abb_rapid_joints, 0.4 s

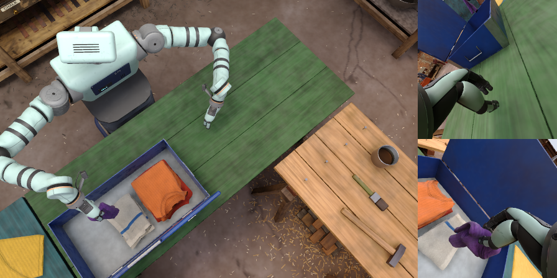R joints 96 93 -65 102 111 -78 52, 574 -340 256, 1 0 -100, 99 12 1, 6, tips 10 29 104, 19 46 105, 3 48 107. L joints 40 71 -21 113 111 -78 2, 492 249 72, 0 0 -100, -51 86 0, 24, tips 13 -21 104, 18 -58 106, 3 -58 105. Torso joints 158. Base. Camera 897 -112 1470, -23 21 -95, 63 78 2
T_ROB_R: MoveAbsJ [96.5,92.8,-64.8,102.2,111.3,-78.3,51.9], vmax, fine, tool0;
T_ROB_R: g_MoveTo 5.6;
T_ROB_R: Set_thumb [10.4,28.8,104.5];
T_ROB_R: Set_index [18.5,46.2,105.3];
T_ROB_R: Set_middle [3.3,47.6,106.5];
T_ROB_L: MoveAbsJ [40.4,71.3,-20.7,113.3,111.1,-77.6,1.9], vmax, fine, tool0;
T_ROB_L: g_MoveTo 24.2;
T_ROB_L: Set_thumb [12.6,-21.1,104.2];
T_ROB_L: Set_index [18.2,-57.7,105.8];
T_ROB_L: Set_middle [3.5,-58.1,105.0];
Set_torso [157.6];
Set_base [0.0,0.0,0.0];

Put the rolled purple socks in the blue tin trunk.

T_ROB_R: MoveAbsJ [95.2,93.2,-64.8,100.6,111.2,-77.0,49.6], vmax, fine, tool0;
T_ROB_R: g_MoveTo 0.0;
T_ROB_R: Set_thumb [14.0,44.3,99.1];
T_ROB_R: Set_index [17.3,36.9,101.5];
T_ROB_R: Set_middle [3.7,40.8,103.4];
T_ROB_L: g_MoveTo 24.0;
T_ROB_L: Set_thumb [12.5,-20.9,104.2];
T_ROB_L: Set_index [18.1,-57.6,105.7];
T_ROB_L: Set_middle [3.5,-58.2,105.3];
Set_base [0.1,0.1,0.0];
